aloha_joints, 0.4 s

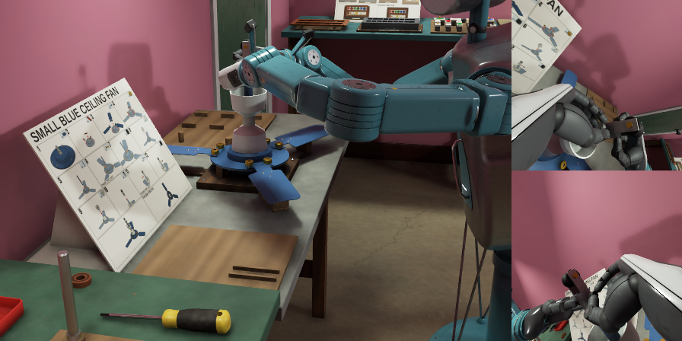R joints 70 21 -31 94 75 -34 56, 680 -10 276, 1 100 -5, 98 0 21, 2, tips 18 33 107, 18 57 108, 7 44 63. L joints 118 43 -91 92 114 -25 93, 679 36 278, -3 -100 -5, -87 0 50, 7, tips 15 -34 125, 24 -56 125, 7 -56 126. Torso joints 97. Base. Camera 277 1524 616, 23 -90 -36, -97 -24 -2
[2.063, 0.743, -1.585, 1.605, 1.996, -0.441, 1.630, 0.07, 0.015, -0.034, 0.125, 0.024, -0.056, 0.125, 0.007, -0.056, 0.126, 1.223, 0.372, -0.536, 1.648, 1.309, -0.586, 0.974, 0.02, 0.018, 0.033, 0.107, 0.018, 0.057, 0.108, 0.007, 0.044, 0.063, 0.097, 0.000, 0.000, 0.000]

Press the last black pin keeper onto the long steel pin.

[2.063, 0.743, -1.585, 1.606, 1.996, -0.440, 1.630, 0.15, 0.015, -0.030, 0.125, 0.025, -0.061, 0.125, 0.006, -0.061, 0.126, 1.223, 0.372, -0.536, 1.648, 1.309, -0.585, 0.974, 0.00, 0.018, 0.036, 0.105, 0.020, 0.053, 0.106, 0.007, 0.044, 0.063, 0.097, 0.000, 0.000, 0.000]
